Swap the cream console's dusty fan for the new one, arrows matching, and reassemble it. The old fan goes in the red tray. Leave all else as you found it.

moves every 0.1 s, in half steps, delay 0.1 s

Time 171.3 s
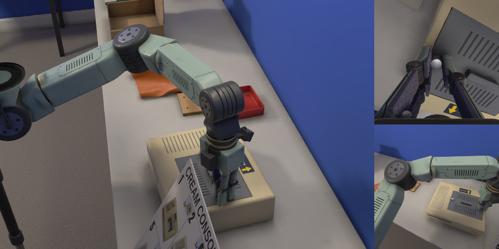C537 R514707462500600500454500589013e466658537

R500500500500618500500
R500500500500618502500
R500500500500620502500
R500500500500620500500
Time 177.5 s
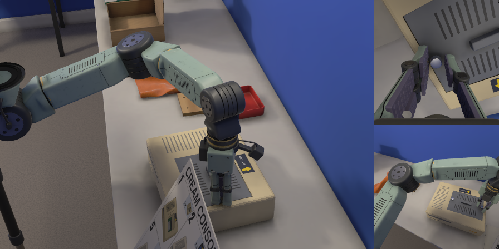C537 R514707462500600500497500600023e466660537

R500500500500380500500
R500500500500382500500
R500500500500382500500e494484501
R498498500500382500500
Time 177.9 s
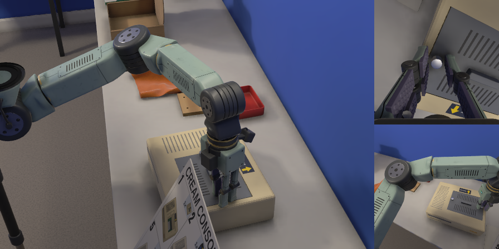C537 R513707462500600500423500564023e465656537

R500500500500388500485
R500500500500428500500
R500500500500470500500
R500498500500490500500
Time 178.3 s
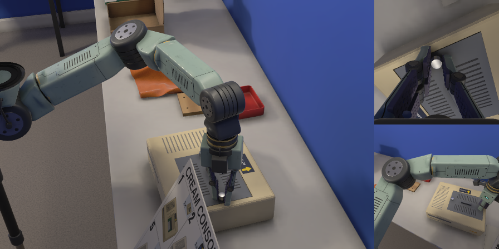C537 R513707462500600500401500515014e464653537

R500498500500504500500
R500500500500546500500
R500500500500590498500
R500500500500612500500
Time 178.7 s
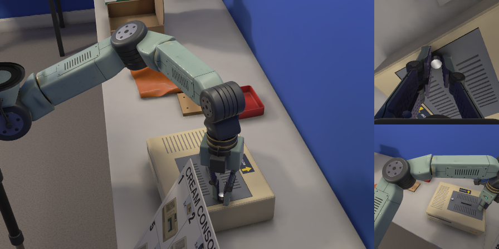C537 R513707462500600500410500543013e465655537

R500500500500620500500
R500500500498622500500
R500500500498620500500
R500500500500620500500
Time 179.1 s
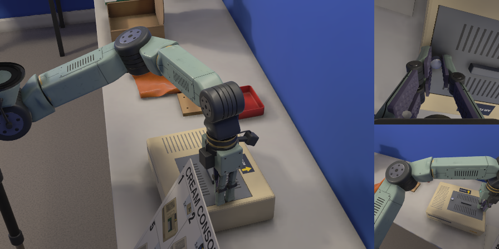C537 R514708462500600500473500596013e466659538

R500500500500620500500
R500500500500618500500
R500500500500620500500
R500500500500622500500
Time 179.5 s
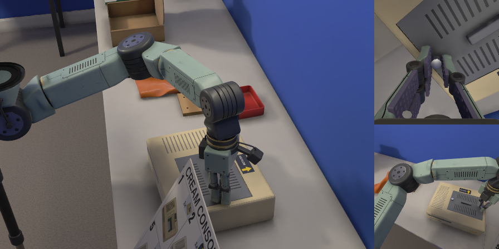C537 R514708462500600500554500584013e467663538

R500500500500622500500
R500500500500622500500e508524497
R500500500500614500500
R500500500500572500500
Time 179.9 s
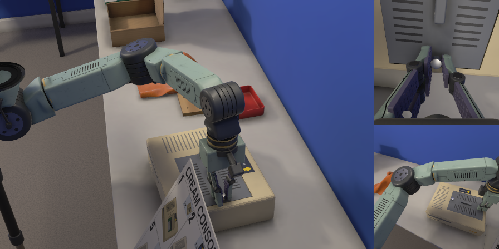C537 R514708462500600500599500515013e468667537

hold
hold
hold
R500500500500498500510
R500500500500490500509
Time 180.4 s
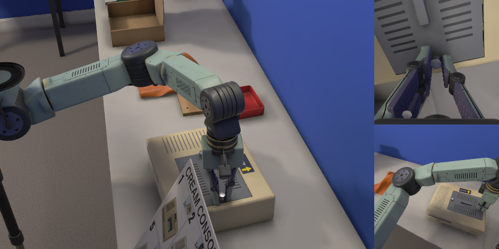C537 R514708462500600500600500503013e468667537

R500500500500450500500
R500498500500410500500
R500500500500386500500
R500500500500384500500
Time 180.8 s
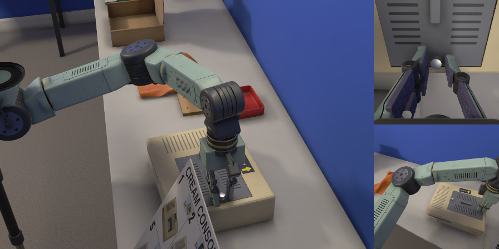C537 R514707462500600500590500544022e468665537

R500500500500382500500
R500500502500382500500
R500500500500384500500
R500498500500380500500
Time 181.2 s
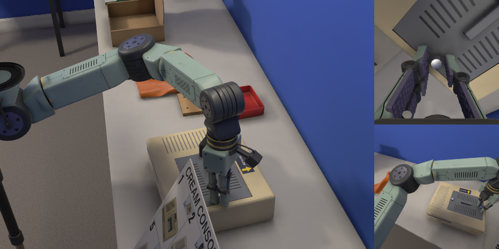C537 R514708462500600500528500596022e467661538

R498498500500380500500
R500500500500380500500
R500500500500384500500
R500500500500384500500
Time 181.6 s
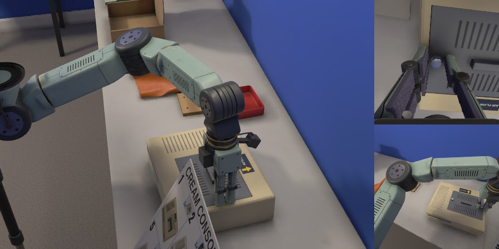C537 R514708462500600500446500584022e465657537

R498498500498384500500e494486501
R500500500500390500485
R500500500500426500500
R500500500500466500500
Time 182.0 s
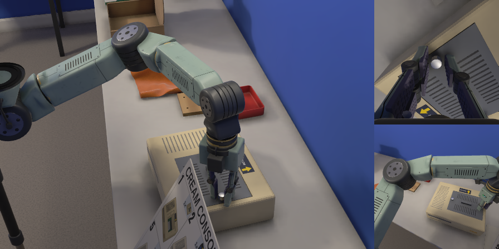C537 R514707462500600500402500521021e464654537

R500500500500492500500
R500500500500504500500
R500500500500546500500
R500500500500590500500
